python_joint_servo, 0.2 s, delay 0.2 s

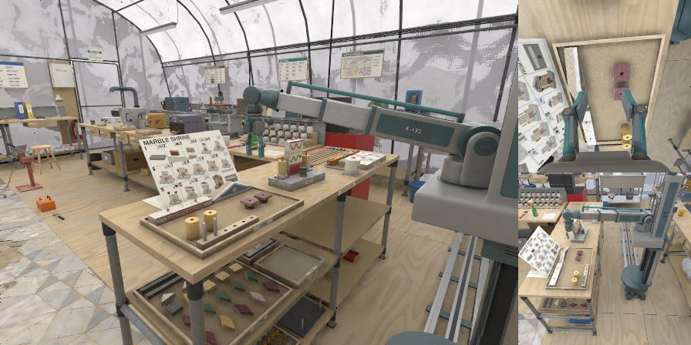R joints -21 101 142 142 0 -101 -68, 732 262 1064, 0 0 -100, -100 2 0, 56. Torso joints 661. Base. Camera -16 1086 1294, 64 -72 -27, -75 -66 0
arm.servo_j([-0.368, 1.762, 0.142, 0.142, -0.004, -1.765, -1.184])
arm.gripper.move(0.056)
torso.move(0.661)
base.move(0.000, 0.000, 0.000)

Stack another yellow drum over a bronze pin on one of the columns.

arm.servo_j([-0.518, 1.722, 0.158, 0.158, -0.004, -1.725, -1.047])
